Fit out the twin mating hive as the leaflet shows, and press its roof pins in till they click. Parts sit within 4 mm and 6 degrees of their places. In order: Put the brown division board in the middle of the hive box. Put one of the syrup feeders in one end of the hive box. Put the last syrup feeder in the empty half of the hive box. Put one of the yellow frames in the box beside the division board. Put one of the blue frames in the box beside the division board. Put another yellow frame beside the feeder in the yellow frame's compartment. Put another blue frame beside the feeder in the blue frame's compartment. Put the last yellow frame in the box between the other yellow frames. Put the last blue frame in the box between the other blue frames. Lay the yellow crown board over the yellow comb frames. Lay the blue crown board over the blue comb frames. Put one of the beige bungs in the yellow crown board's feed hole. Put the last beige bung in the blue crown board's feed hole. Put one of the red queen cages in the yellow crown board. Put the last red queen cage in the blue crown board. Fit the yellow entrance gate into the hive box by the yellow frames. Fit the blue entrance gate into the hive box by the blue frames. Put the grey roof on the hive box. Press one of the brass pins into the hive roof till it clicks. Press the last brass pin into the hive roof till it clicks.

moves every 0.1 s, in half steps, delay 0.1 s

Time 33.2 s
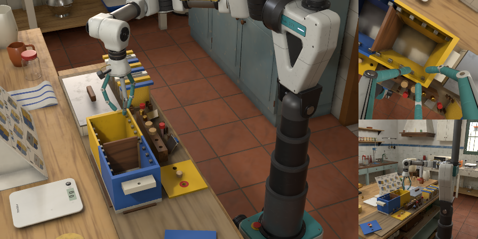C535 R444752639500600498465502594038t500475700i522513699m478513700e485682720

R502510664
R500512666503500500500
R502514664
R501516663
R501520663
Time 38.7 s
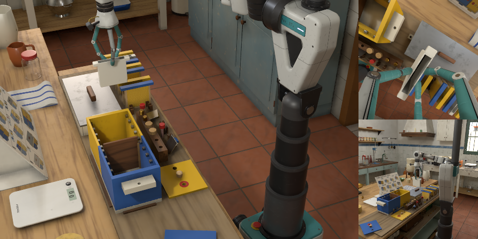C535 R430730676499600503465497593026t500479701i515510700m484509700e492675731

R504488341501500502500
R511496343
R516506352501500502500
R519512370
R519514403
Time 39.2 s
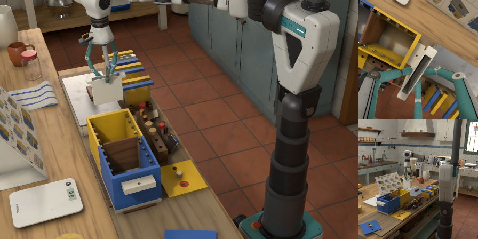C535 R431729643499600504465496593026t500479701i515510700m484509700e480676709

R516510435
R510506467
hold
hold
hold
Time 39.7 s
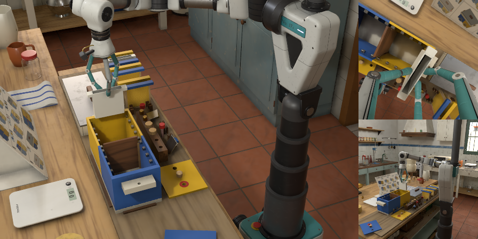C535 R433731631498600504465495593026t500479701i515510700m484509700e477678704

hold
R503508498500496500500
R503522498501494502500
R503548498504494502500
R505568496508496504500
R505586496510498503500
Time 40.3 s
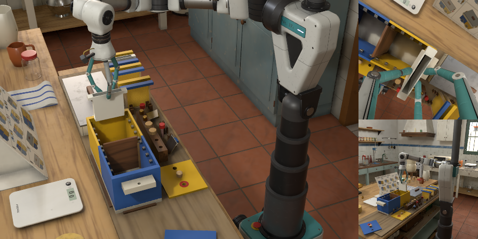C535 R432737631498600505462494592026t500479701i515510700m484509700e478680704

R505592494511498504500
R505590496
R503580498
R503562500
R503548500
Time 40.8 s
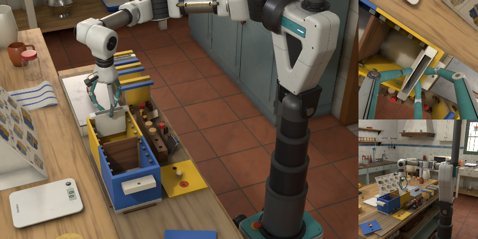C535 R433756631496599511461488591026t500479701i515510700m484509700e478687702

R502532499
R504524499
R504512499
R504504499
hold
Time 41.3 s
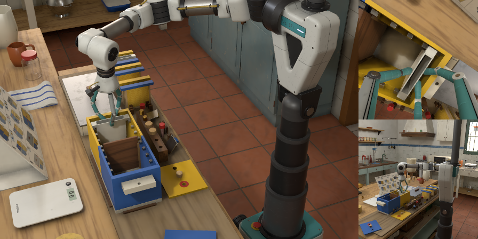C535 R433763631496599511461488592026t500479701i515510700m484509700e478689702

Rt500506498i500498499
Rt500508498i501498499
Rt500498499i505499499m499500500
Ri505498499
Rt500497499
Rt500496500i503497500
Rt500494500i501497500
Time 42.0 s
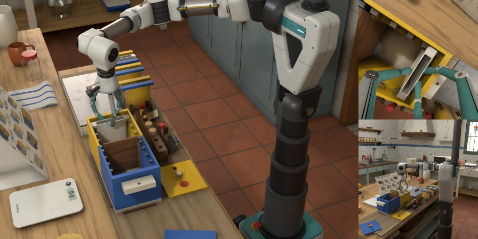C535 R433763631496599511462488592030t500476700i519510699m484508700e478689702

Rt500495501i499497501m499501501
Ri497498501
Ri496499501m499502501
R502500499500500500500i496499500
Ri495499499
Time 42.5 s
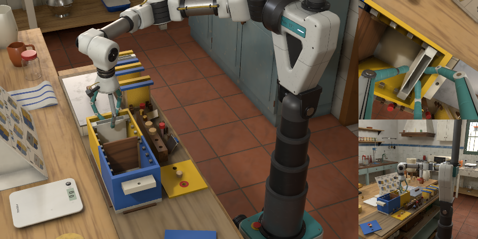C535 R433762631495599511462488592033t500470701i518510701m484509700e478689702

R503500500i497499498m500501499
Ri500500499
Ri502500499
Ri503499499
R503496500
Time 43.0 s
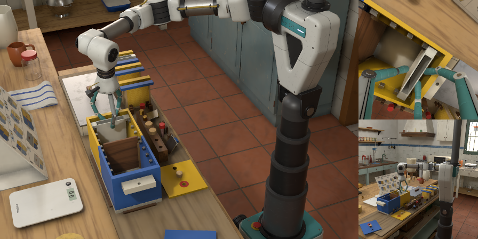C535 R433763631496599511462488592033t500470701i517510699m484509699e478689701

R503482500i500500501m499500500
R503466500t500499500
R502446509t500498500i500501500m498501500
R503436523t500499500i501502500m497502500
R501440564497500500500t500503499i504503500m495504500
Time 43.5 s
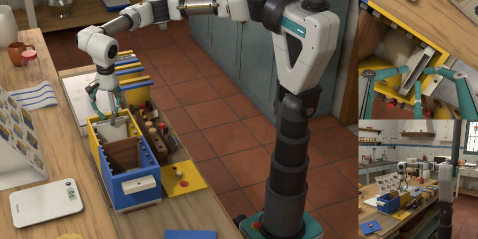C535 R432757632496599511462488592035t500468701i518511699m483509699e478686703

R500452606t500505499i504502500m496503500
R499474644t500505499
R498494662496500498500
R497510668
R497516668496502498500t500501500
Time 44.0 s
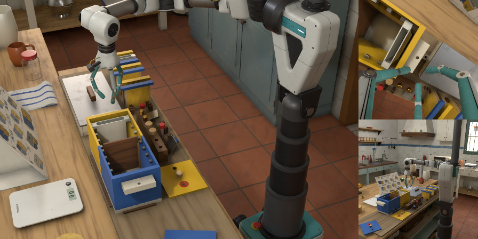C535 R432751657496600509462491592038t500474699i522513699m478512699e489682726

R497518668496500498500
R498518670
R498520670496500498500
R497520668
R497520668
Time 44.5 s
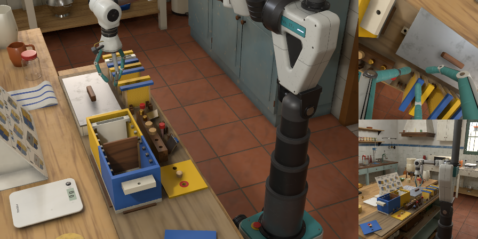C535 R431756694498600505462494592038t500475699i522513699m478512699e505678745

R497520668497500500500
R497520668496500498500
R498520670
R498520670497500500500
R497518668497500500500
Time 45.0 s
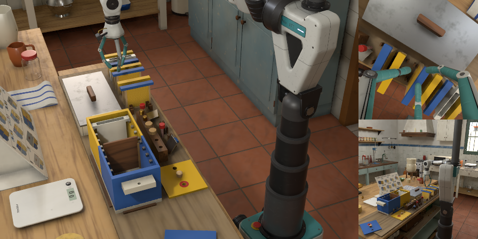C535 R429761730499600503462497592038t500475699i522513699m478512699e516673754

R498516660497502500500
R499514644
R499512611498500501500
R500506576
R502502539500500500500
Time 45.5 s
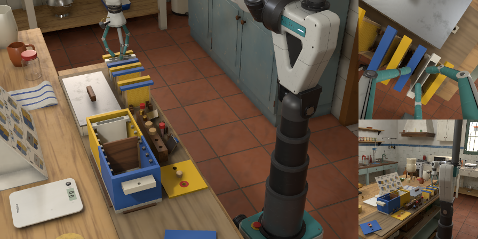C535 R428764761500600500462500593038t500475699i522513699m478512699e517673755

hold
hold
hold
hold
hold
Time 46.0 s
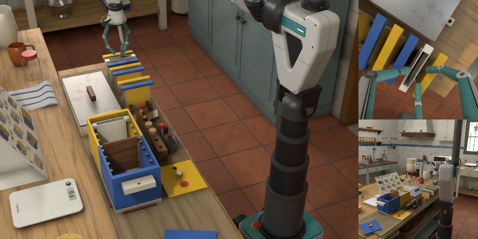C535 R428765764500600500462500593038t500475699i522513699m478512699e517673754

hold
R504508495500502500500
R504522492500504500500
R504532492
R502530493
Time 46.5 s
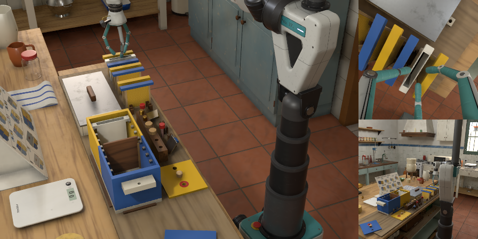C535 R429767764500600500464500593038t500475699i522513699m478512699e516674754

R503520498
hold
hold
hold
Rt500504500i496497500m504498500
hold
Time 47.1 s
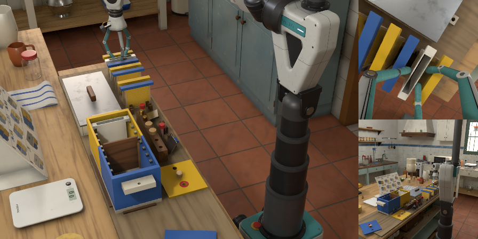C535 R428771763500600500464500593038t500475699i522513699m478512699e516675753

Rt500504500i496497500m504498500
Rt500504500i496498500m504498500
Ri496497500m504497500
Rt500504500i496497500
Rt500505500i496495499m504496500
Ri496495499m504495500
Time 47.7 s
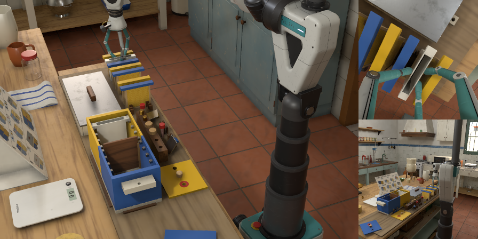C535 R428771763500600500464500593026t500478701i516510700m484510701e516675753

Rt500508498i496494498m504494499
Ri497493498m503494498
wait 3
R503482498
R503462498
R503426498
R504398499
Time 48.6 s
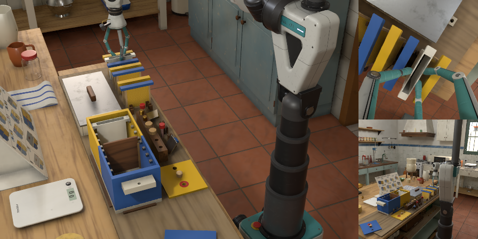C535 R428766763500600500464500593025t500478701i515509700m485509700e517673754

R504388499
R504396495
R502402483
R501402464
R498400431
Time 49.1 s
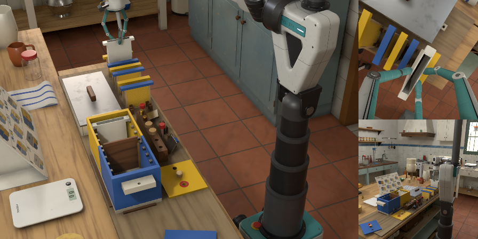C535 R428745761500600500464500593025t500478701i515509700m485509700e519670755

R496404395
R495420365497500500500
R496438350
R499456340e458510472
R501468336e450512468
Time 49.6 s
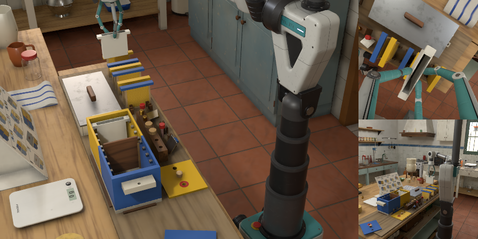C535 R427729734500600499464501593025t500478701i515509700m485509700e514671752

R502476335499500498500e448510462
R507484334e446514458
R510488334496500498500e445514454
R512490335
R514490333
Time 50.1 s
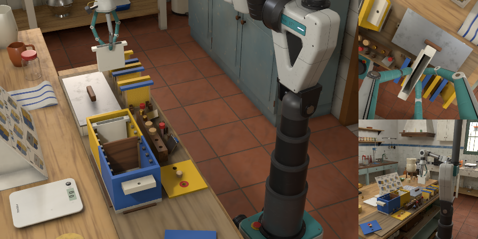C535 R427726699501600498464502593025t500478701i515509700m485509700e503674743

R517492334
R521494333497500500500
R522494335
R528492335497500500500
R529492337497500500500
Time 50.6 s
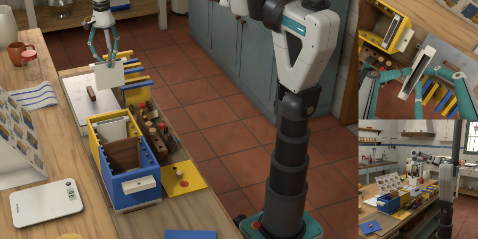C535 R431725663501600497464503593025t500478701i515509700m485509700e489677727

R532494337497500500500e448506412
R535494338497500500500
R538492338497500500500
R540492338e458490396
R543496339497500500500e463486392
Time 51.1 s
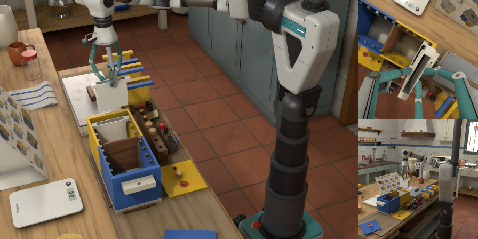C535 R438725628502600496464504593025t500478701i515509700m485509700e478678705

R546498339
R550504341497500500500
R551508343
R552514344497500500500
R555518348497500500500
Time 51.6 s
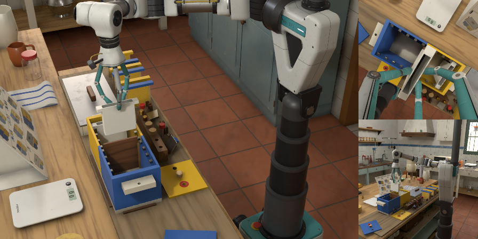C535 R447726594502600495464506593025t500478701i515509700m485509700e473677679

R555522358
R552522370496500501500
R542518403
R530512434
R517506467
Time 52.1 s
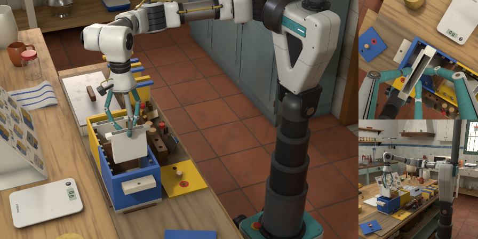C535 R457731569502600493464507593025t500478701i515509700m485509700e474678659

hold
R503498498
hold
hold
R503508500499500498500
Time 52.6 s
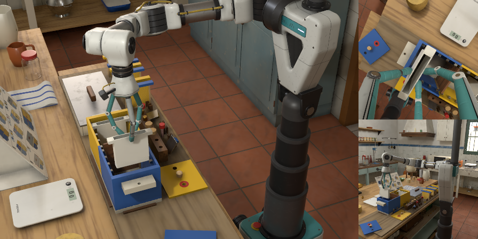C535 R457731567502600493464507593025t500478701i515509700m485509700e474679657

R503524500498502497500
R502550503495502496500
R502568503492502496500
R502586503489502496500
R502594503489500496500
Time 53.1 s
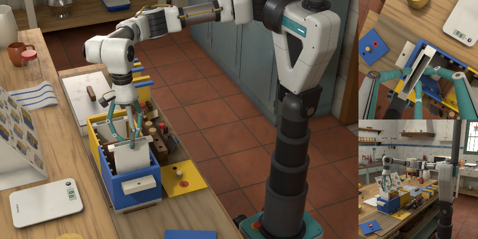C535 R457742567505599489465512593025t500478701i515509700m485509700e474685661

R501592502492500496500
R503582500
R503566498
R504550499498500501500
R504534499
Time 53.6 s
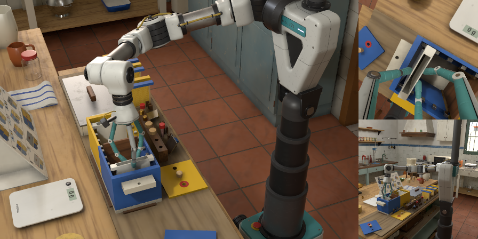C535 R457760567507599485466516593025t500478701i515509700m485509700e475694664

R503524500
R503514500
hold
hold
hold
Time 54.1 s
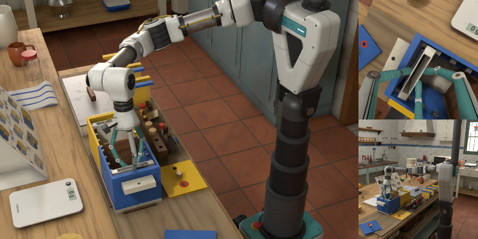C535 R457763568506599485466516592025t500478701i515509700m485509700e476696664

Rt500497500i504502500m496502500
Rt500495500i503502499m497502499
hold
Rt500496500i504502500m496502500
Ri506503501m495503501
Rt500496501i504502501
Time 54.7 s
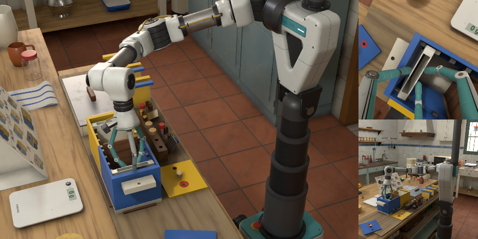C535 R457763568506599485466516592035t500476700i521512699m479512700e476696665

hold
Rt500497501
Rt500497501
Rt500498501
hold
